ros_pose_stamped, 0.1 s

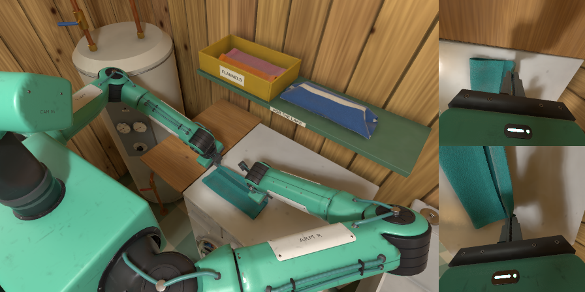R 538 -230 67, 33 -4 -94, 94 -11 33, 3. L 564 7 67, 34 -4 -94, 93 -11 34, 4. Base. Camera 52 -377 899, 54 39 -75, 56 -83 -3
right_pose: {position: {x: 0.5383, y: -0.2296, z: 0.0673}, orientation: {x: 0.736, y: 0.656, z: 0.111, w: 0.127}}
right_gripper: {position: 0.0028}
left_pose: {position: {x: 0.5642, y: 0.0075, z: 0.0674}, orientation: {x: 0.737, y: 0.653, z: 0.115, w: 0.129}}
left_gripper: {position: 0.0043}
base: {forward: 0.0000, left: 0.0000, turn_left: 0.000}

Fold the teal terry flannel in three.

right_pose: {position: {x: 0.5203, y: -0.2274, z: 0.0628}, orientation: {x: 0.730, y: 0.651, z: 0.135, w: 0.158}}
right_gripper: {position: 0.0042}
left_pose: {position: {x: 0.5457, y: 0.0103, z: 0.0631}, orientation: {x: 0.732, y: 0.648, z: 0.142, w: 0.158}}
left_gripper: {position: 0.0050}
base: {forward: 0.0000, left: -0.0001, turn_left: 0.000}
